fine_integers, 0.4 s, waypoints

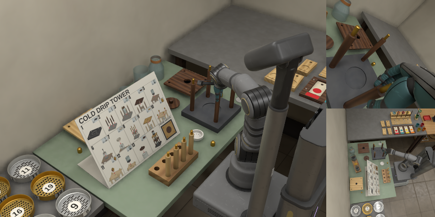R 325 -208 171, 0 1 -100, 37 -93 -1, 26, tips 13 20 105, 20 59 106, 5 59 106. Base. Camera -352 1017 1237, 48 -61 -63, -79 -62 -1
32531,-20769,17066,-30758,-5911,27,2647,1258,1967,10455,2035,5874,10563,544,5874,10566,0,0,0

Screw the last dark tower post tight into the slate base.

32597,-20906,17146,-24955,-18958,36,2668,1278,1978,10457,2033,5882,10561,541,5937,10564,-8,7,0
